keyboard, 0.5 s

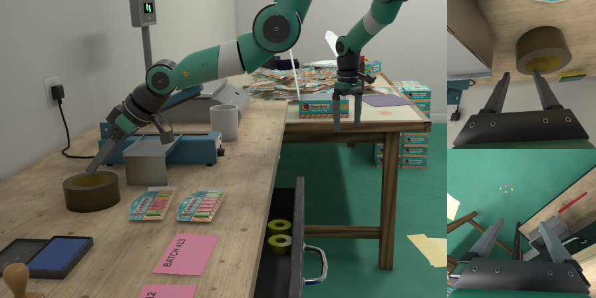R 369 385 1479, 0 100 0, -84 0 -55, 80. L -285 312 978, -66 74 11, -17 0 -99, 50. Base. Camera 1279, -2 29 96, 100 6 0

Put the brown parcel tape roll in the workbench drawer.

L> a2 f22
